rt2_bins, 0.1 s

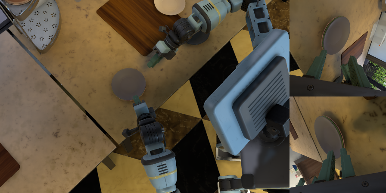R 521 -357 844, 62 43 -66, -54 -38 -75, 13. L 575 -162 892, 27 -73 -63, 25 -58 78, 45. Camera 518 232 2097, 2 -33 -94, -100 -2 -2

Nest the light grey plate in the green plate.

0 126 127 134 128 128 128 132 128 128 128 128 128 128 151
